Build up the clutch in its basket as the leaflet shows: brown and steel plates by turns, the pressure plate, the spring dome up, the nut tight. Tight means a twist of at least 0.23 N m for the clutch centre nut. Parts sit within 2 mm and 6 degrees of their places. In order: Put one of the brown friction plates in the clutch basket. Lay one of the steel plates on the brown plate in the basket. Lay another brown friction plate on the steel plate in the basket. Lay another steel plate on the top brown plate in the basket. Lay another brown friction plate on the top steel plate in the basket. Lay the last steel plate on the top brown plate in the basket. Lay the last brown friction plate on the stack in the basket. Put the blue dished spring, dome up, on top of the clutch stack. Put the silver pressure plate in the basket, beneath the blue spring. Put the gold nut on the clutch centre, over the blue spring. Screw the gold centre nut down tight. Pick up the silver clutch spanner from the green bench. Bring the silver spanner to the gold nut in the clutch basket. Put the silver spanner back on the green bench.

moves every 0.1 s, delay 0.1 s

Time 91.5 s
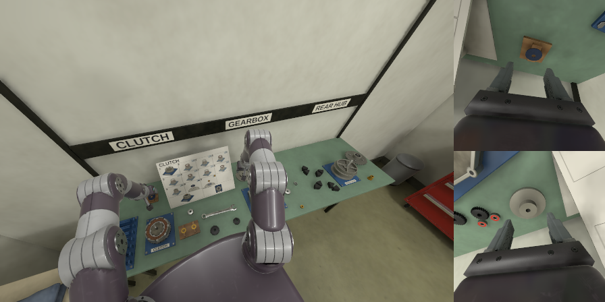C546 R531708409501594534400500502069e530593355 L386708366480588542410500457063e414599309

hold
R500498500
hold
hold
R500499499
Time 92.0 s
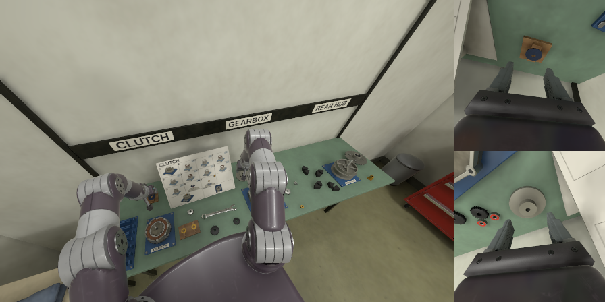C546 R531708410501594534400500502069e530593355 L386708366480588542410500457063e414599308

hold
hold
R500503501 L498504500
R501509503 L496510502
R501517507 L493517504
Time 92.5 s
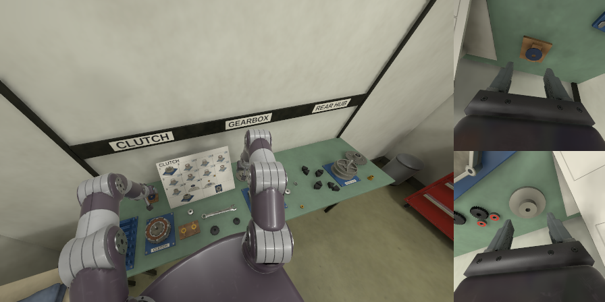C546 R531710410501594534400500502069e530596356 L385710367480588542410500457063e413601309

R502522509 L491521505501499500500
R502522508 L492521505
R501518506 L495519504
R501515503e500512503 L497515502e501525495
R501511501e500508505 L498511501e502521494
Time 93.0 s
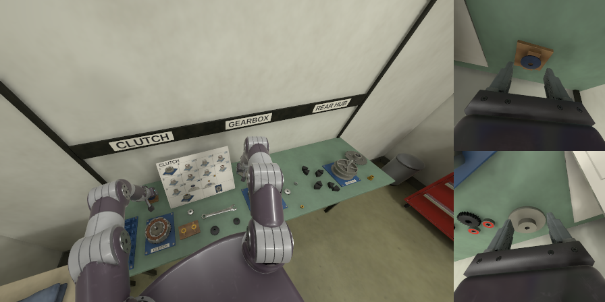C546 R532720414501594534400500502069e530606358 L382720369479588542410500456063e412612309

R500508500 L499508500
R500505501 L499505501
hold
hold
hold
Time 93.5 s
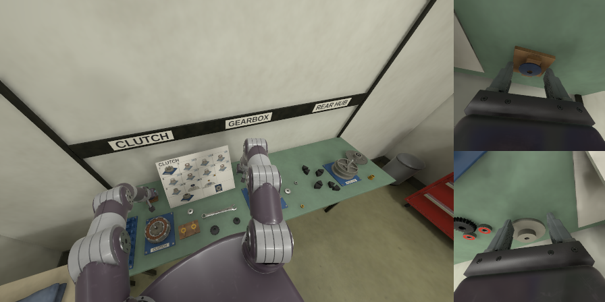C546 R532723415501594534400500502069e530609360 L381723371479588542410500456063e412617308

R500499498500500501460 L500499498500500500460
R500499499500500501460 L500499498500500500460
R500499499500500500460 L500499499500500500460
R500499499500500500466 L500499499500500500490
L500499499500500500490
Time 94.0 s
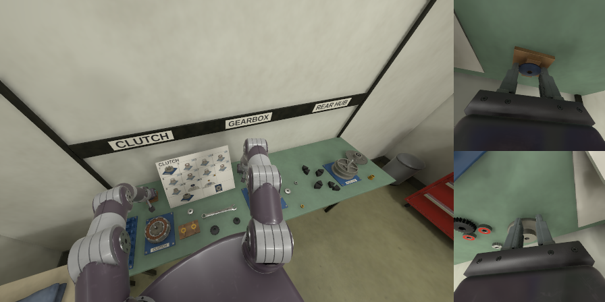C546 R532723415500594534400500502011e531609360 L381723371479588542410500456042e412617308

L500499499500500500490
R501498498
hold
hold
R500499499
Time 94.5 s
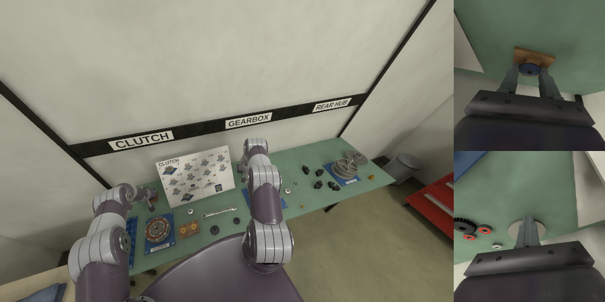C546 R532723415500594534400500502000e531608360 L381723371479588542410500456042e412617308

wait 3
R501496501501500500513
R502492503502500500540
R503489505503501500500
R504487508504501500520
R506487513505501500500
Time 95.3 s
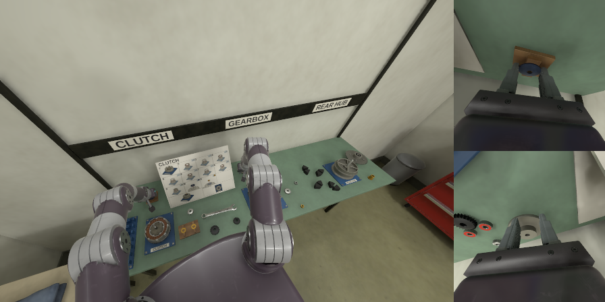C546 R533721417501593536400500502040e531607360 L381723371479588542410500456042e412617308

R507490515505501500510
R506493513504501500500
R505495509503501500500
R503497504
hold
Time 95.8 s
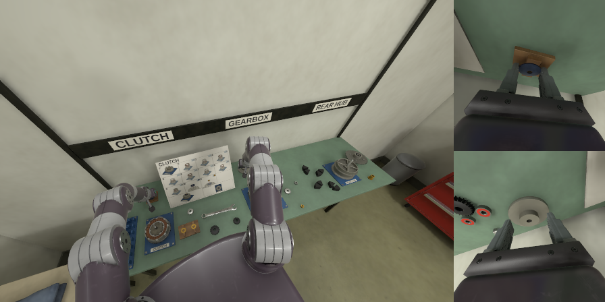C546 R536716424502590543400500504070e532606360 L381723371479588542410500456042e412617308

R501498499
hold
hold
R500500503
R500501507
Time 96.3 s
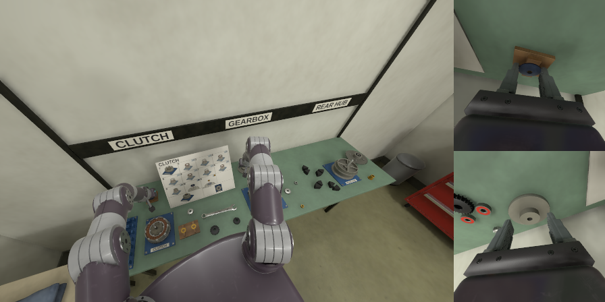C546 R536716425502590544400500505070e533607360 L381723371479588542410500456042e412617308

R501504509
R501507508
R501509505501500500500
R500508504
R500507501
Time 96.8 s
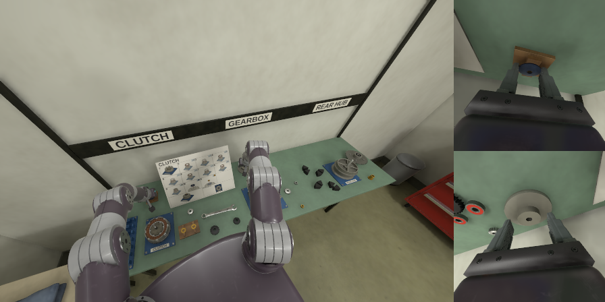C546 R536720429502590544400500504070e533612360 L381723371479588542410500456042e412617308

R500505500
hold
hold
R500499498
R500499498500500500460
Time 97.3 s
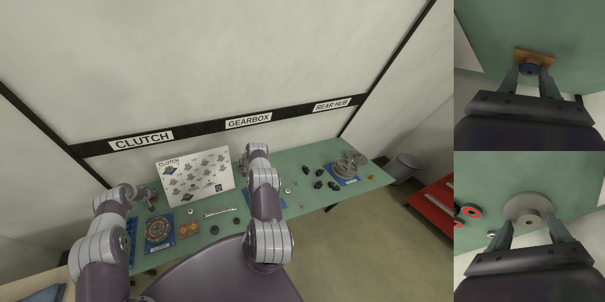C546 R536722429502590544400500504070e533615361 L381723371479588542410500456042e412617308

R500499498500500500460
R500498499500500500460
R500498499500500500490
R500498499500500500490
R500498499500500500490
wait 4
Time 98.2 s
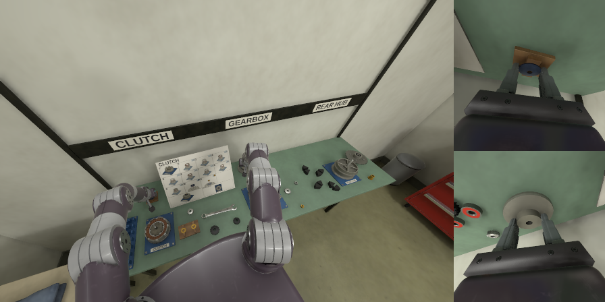C546 R536722429502590544400500504047e533616361 L381723371479588542410500456042e412617308

hold
R500498498
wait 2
R500491498 L499492498
R500484497 L499484499
R501475493 L500471499500502501500
R502468486 L500460498499505502500
R503462476500501500500 L500450499498508503500
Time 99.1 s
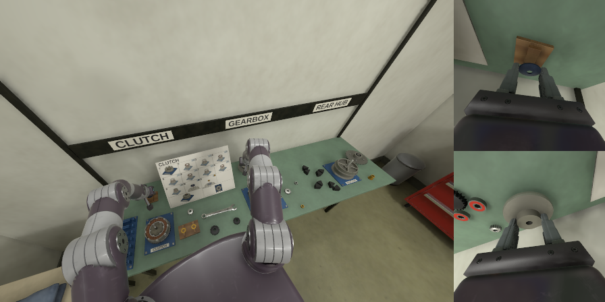C546 R536715427502590544400500504047e533609360 L381714370479588543409498458042e412611308

R504461466 L499447498498510504500
R504462461500501500500 L498451491497510505500
R502465458 L496459480497509505500
R500469455 L492471465497507505500
R497473453 L489482452497506505500
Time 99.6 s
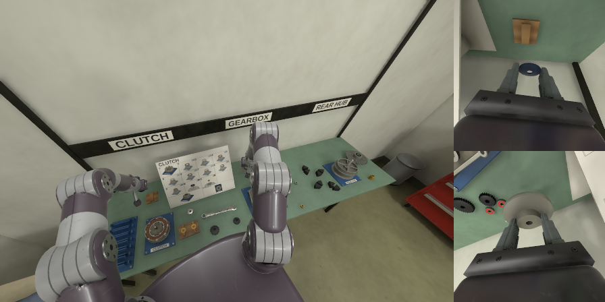C546 R537696409503590544400500506047e533585352 L380690365478588542404489473042e414588303

R492477452499499500500 L488489445497505505500
R487480453499497500500 L487490443496503505500
R479484455500494500500 L487490442496502505500
R472489457500492500500 L487490443496502505500
R466493460500490500500 L487490443495501505500
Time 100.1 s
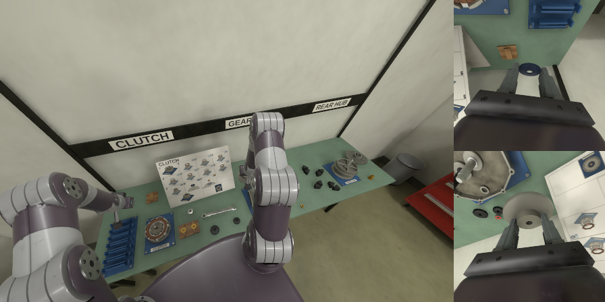C546 R530686386500590545400500500047e530568341 L375684337472588539404478481042e410573290

R462495462499488500500 L487491443495500505500
R458497466499485500500 L488491443495500504500
R455499469500483501500 L488490443495499504500
R453499471500482501500 L489490442495498504500
R453499471500482501500 L489490444495497504500
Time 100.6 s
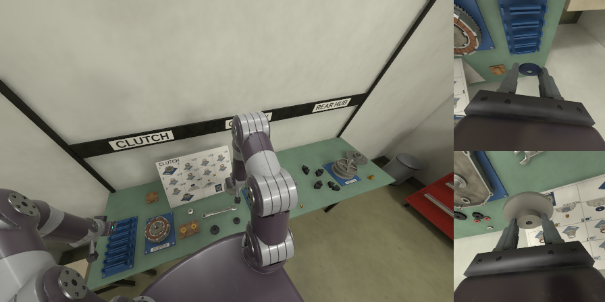C546 R505685366488590542404501472047e514564333 L368679304465588531407469483042e406563272

R453500472500482501500 L491492453495497504500
R453501474499481501500 L493494467496498503500
R451501475499481500500 L497497482
R451501475500481500500 L499499494499499500500
R452501475500481501500 L500499498
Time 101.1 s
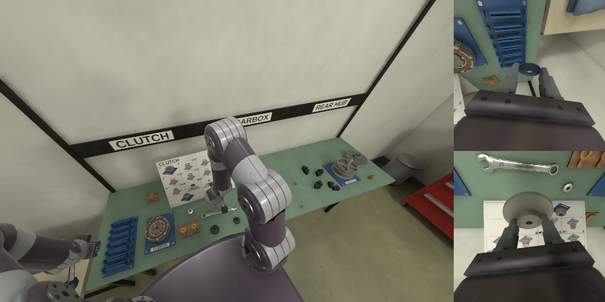C546 R482685354477590537417501445047e501564327 L365677290461588526408464482042e406560265

R452501475500482501500
R452501474500483501500
R451500474500483501500
R452500475499484501500
R452501475499485501500
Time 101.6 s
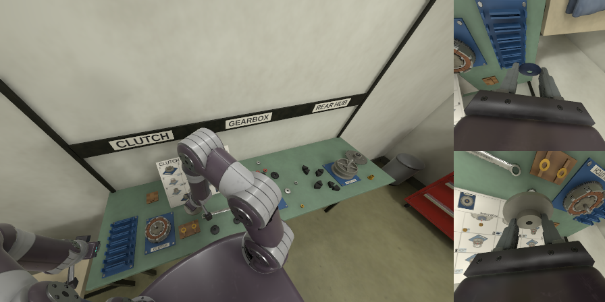C546 R453686340466590527440501420047e485567316 L365677290461588525408464482042e406560265

R452501475500486501500
R452501474500486501500
R452501474500487501500
R453502475500488500500
R453506477499490501500e490507491 Le491497506
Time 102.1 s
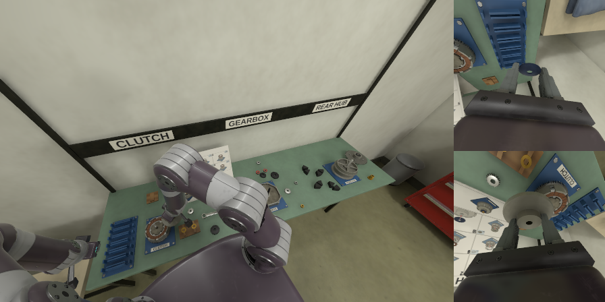C546 R427688327461590518461501408047e474571306 L365677290461588525408464482042e406560265

R455510480499491501500
R463510485500493501500
R474508489500496501500
R486503493500498501500
hold
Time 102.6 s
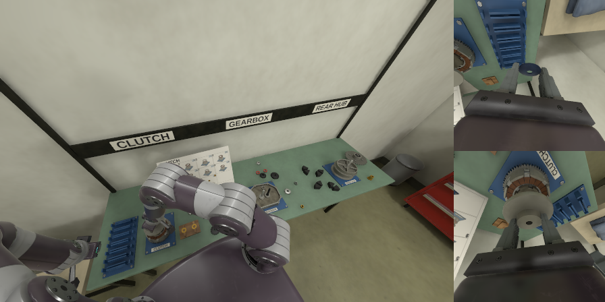C546 R411694321458590513470500405047e468580302 L366678290461588525408465482042e404560266

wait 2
R501499500
hold
R502499500
R502500501
hold
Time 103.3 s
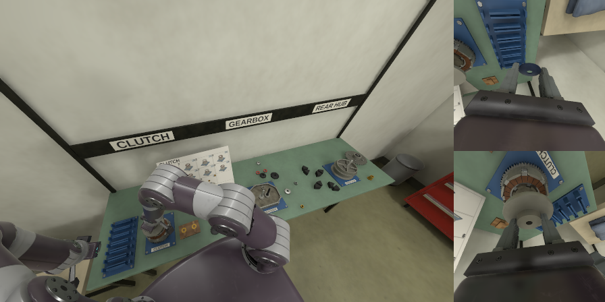C546 R410694320458590513470500404047e467581302 L366678290461588525408465482042e404560266

hold
hold
R501500500
R500503501
R499507502
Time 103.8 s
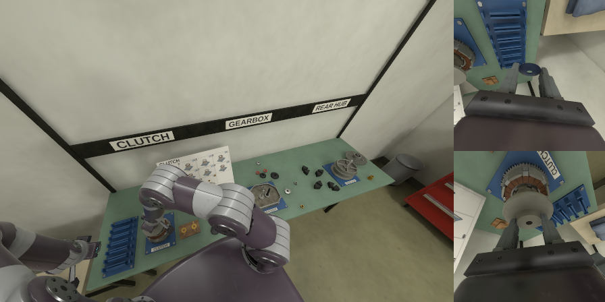C546 R410695321458590513471500404047e466582303 L366678290461588525408465482042e404560266

R499509501
R500510501
R502511500
R502510500
R502510499
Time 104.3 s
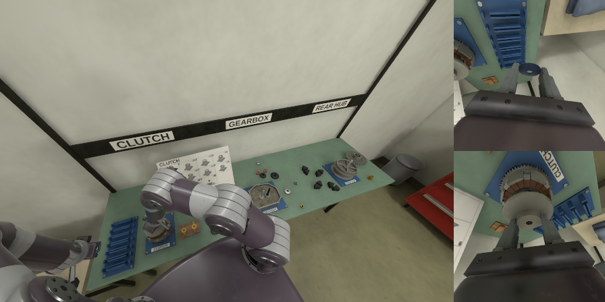C546 R409702321458590513470500404047e464588304 L366678290461588525408465482042e404560266

R501508499
R501505499
R501502500
hold
hold
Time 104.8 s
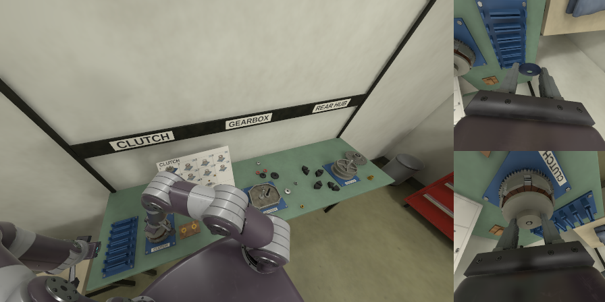C546 R409705322458590513470500404047e463590304 L366678290461588525408465482042e404560266

hold
hold
R502498499
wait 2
R501500499
R501502499
R502505499
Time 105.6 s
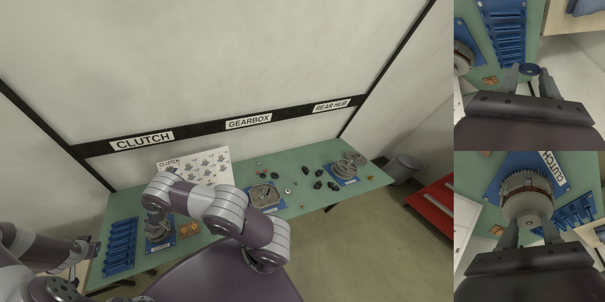C546 R409705321458590513470500404047e463590304 L366678290461588525408465482042e404560266

R502507499
R502506499
R501504499500500500517
hold
R502500499
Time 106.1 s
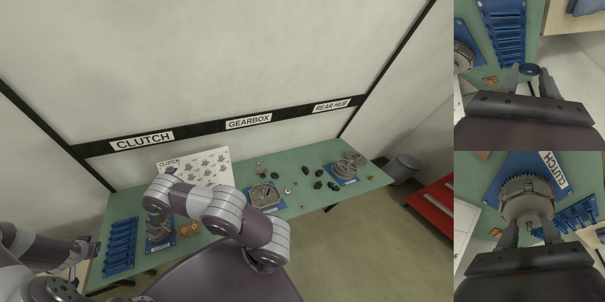C546 R409708321458590513470500405058e462593304 L366678290461588525408465482042e404560266

hold
R501498500
R501490500501499500500
R502480500501498500500
R506470501501498500500
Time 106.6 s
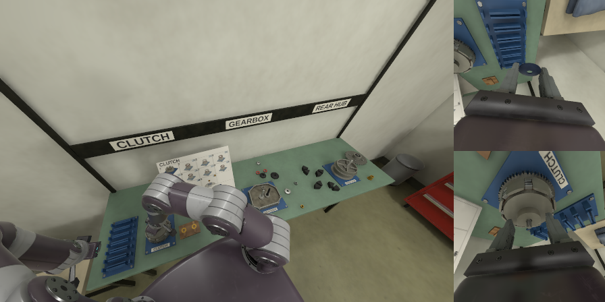C546 R410706321458590513471501404064e463592304 L366678290461588525408465482042e404560266

R512465504502499500500 L503499500
R524472511503501500500 L509502505502499500500
R536482517502503500500 L517506511503498498500
R543489521502504500500 L529512519505496496500
R546491522502505500500 L538517526508495494500
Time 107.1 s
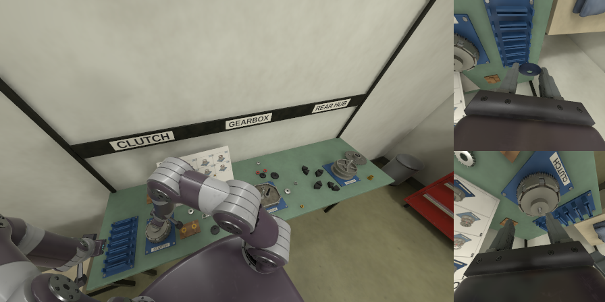C546 R421692327458589517470504405064e470578306 L370680294462588527408467478042e405561269

R547492522502506499500 L543519530509495493500
R547492522503507499500 L544519530509496492500
R546492522503508499500 L544519529508496492500
R545492520503508499500 L544520529507496491500
R536494516502507499500 L544519529507496490500
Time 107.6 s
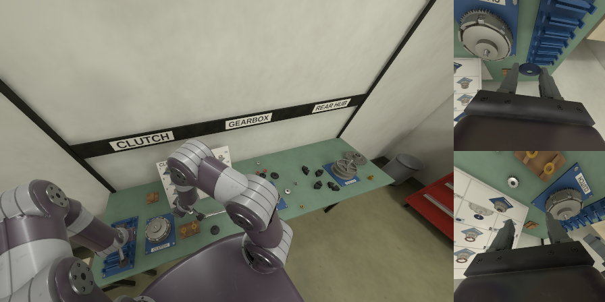C546 R445688338461589525459508409064e482571312 L392691309470588536408483466042e411570284

R526496512501505500500 L543518528507496490500
R514498506501503500500 L535515523505497492500
R505499502 L525510516504498494500
L513505508
L505501502
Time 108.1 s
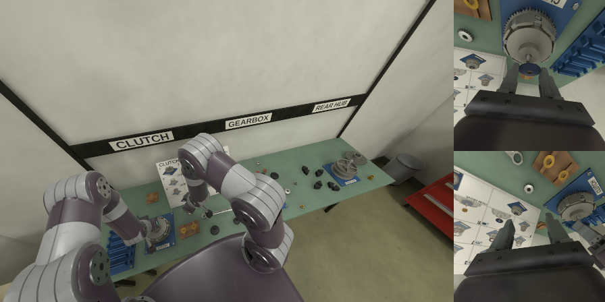C546 R454687342463588529454510412064e487568315 L409699321480588543409499459042e421579296

hold
hold
L501501499
L501504499
L501506500
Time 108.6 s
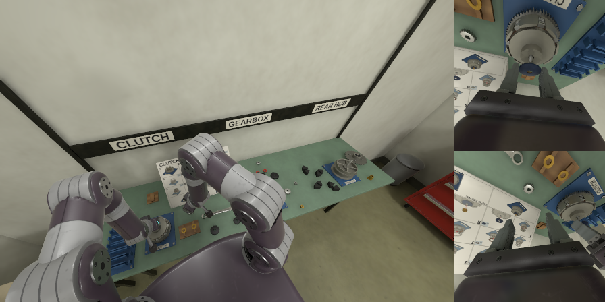C546 R454687342463588529454510412064e487568315 L410700321481588543408499460042e421581297

L501508500
L501509499
L501508499
L500506499
L501504499
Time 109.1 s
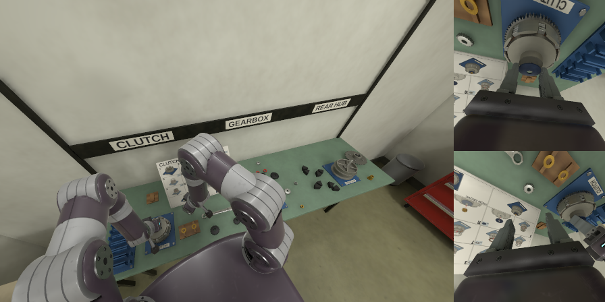C546 R454687342463588529454510412064e487568315 L410704321480588543408499460042e421584299

hold
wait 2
L501500499
L501502500500500500512
hold
hold
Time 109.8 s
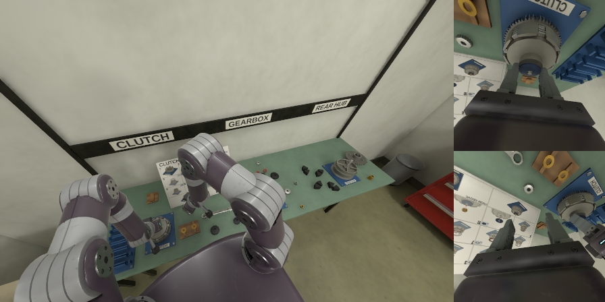C546 R454687342463588529454510412064e487569316 L410705322480588543408499460046e421586299

hold
R503499500500500500497 L500497499500501500500
R511498504500502499497 L501488499499503501500
R522497510499506498500 L500478498499506503500
R535497517499510497500 L496469496498510506500
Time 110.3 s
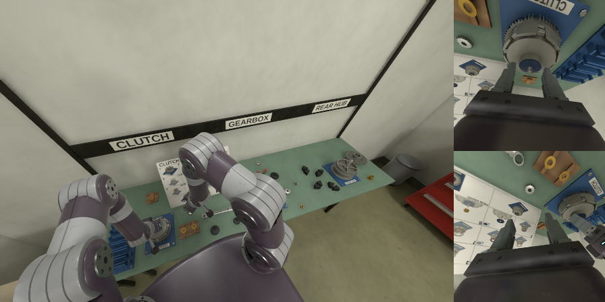C546 R457687344464589530452510413061e490568317 L410703321481588543407498463054e421582297

R545497523498512496495 L489464492497511507500
R550497525498514496500 L476469483496507508500
R550496525498515496497 L464478475495503508500
R550496524498515495500 L457483470495501508500
R550497523497515495497 L455484468494500508500
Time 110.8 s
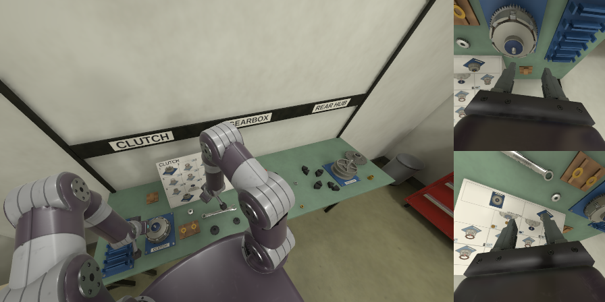C546 R478686355476591533436510424053e500565324 L400689315476588540404485475054e417569287

R552498519497515496500 L456485468493499508500
R555499515497516497497 L456485467493499507500
R556499512497516497500 L456484467493500507500
R556499510496516497497 L457485468493500507500
R555500510496516497500 L465488475494500505500
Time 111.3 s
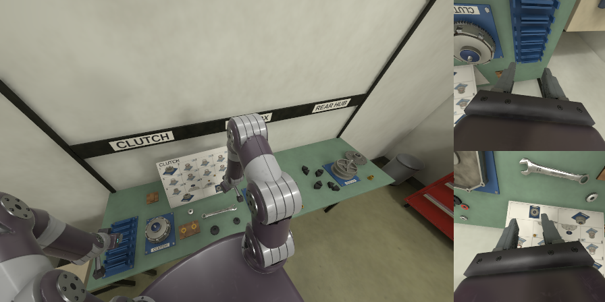C546 R509685365491595531416510446044e520563331 L374680296464588530407469479054e406561269

R555500510496515497496 L475491482495500504500
R555500509496515498500 L487495490
R556500507496515498497 L496498496
R557501502496515499500
R557502497496515499497
